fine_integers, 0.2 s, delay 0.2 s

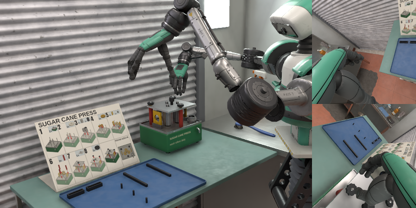R 434 -522 294, 1 0 -100, 44 90 0, 30, tips 15 26 124, 23 71 125, 6 71 125, -10 40 66, -21 39 59. L 505 207 526, 0 0 -100, -100 0 0, 96, tips 15 12 123, 21 -106 124, 4 -106 125, -13 -107 122, -28 -104 102. Base. Camera 403 1315 739, 8 -96 -26, -100 -8 -4
43430,-52173,29429,7042,30561,30,3025,1534,2596,12363,2344,7103,12511,615,7139,12462,-988,4016,6569,-2083,3921,5901,50462,20723,52608,22221,-22189,5,9600,1509,1201,12308,2107,-10566,12423,400,-10619,12530,-1251,-10691,12154,-2811,-10439,10221,0,0,0

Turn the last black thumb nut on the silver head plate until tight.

44121,-52993,25096,5700,30831,-102,3431,1469,2201,12412,2341,7156,12479,616,7145,12481,-975,4029,6567,-2134,3928,5938,50449,20749,52607,22214,-22185,2,9600,1509,1201,12308,2107,-10566,12423,400,-10619,12530,-1251,-10691,12154,-2811,-10439,10221,2,5,2
